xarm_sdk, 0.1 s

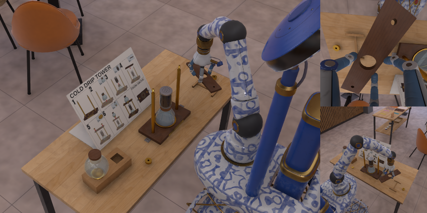R 419 -306 149, 1 0 -100, 49 87 0, 60, tips 0 -50 147, 27 18 145, -26 18 145. Base. Camera -211 1041 1435, 38 -59 -71, -84 -55 1
arm.set_servo_cartesian([418.9, -305.8, 149.2, 179.8, 0.5, 150.6])
arm.set_gripper_position(361)
arm.move_thumb(0.0, -50.2, 146.7)
arm.move_index(27.3, 18.1, 144.9)
arm.move_middle(-26.0, 17.9, 145.2)
base.move(0.0, 0.0, 0.0)

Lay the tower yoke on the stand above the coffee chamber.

arm.set_servo_cartesian([418.0, -275.2, 196.0, 179.6, 0.0, 142.1])
arm.set_gripper_position(270)
arm.move_thumb(0.0, -30.6, 143.7)
arm.move_index(28.3, 6.6, 143.1)
arm.move_middle(-26.4, 4.6, 142.9)
base.move(0.0, -0.1, 0.0)
